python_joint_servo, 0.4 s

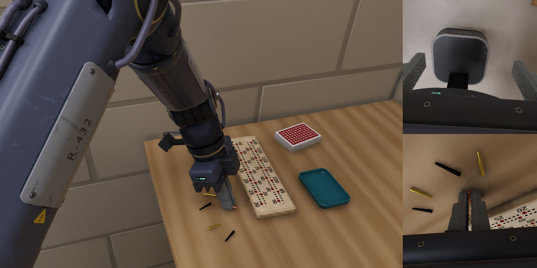R joints 36 38 -16 89 -35 44 113, 321 -602 15, -24 -25 -94, 72 -69 0, 4. L joints -43 38 -4 72 -13 83 42, 443 -49 292, 0 0 -100, 0 -100 0, 110. Torso joints 504. Camera -82 -354 532, 72 -34 -60, -41 -91 2
right.servo_j([0.633, 0.656, -0.274, 1.545, -0.619, 0.771, 1.966])
right.gripper.move(0.004)
left.servo_j([-0.748, 0.660, -0.075, 1.262, -0.225, 1.450, 0.737])
left.gripper.move(0.110)
torso.move(0.504)

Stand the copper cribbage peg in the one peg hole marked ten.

right.servo_j([0.709, 0.622, -0.213, 1.466, -0.466, 0.860, 1.923])
right.gripper.move(0.000)
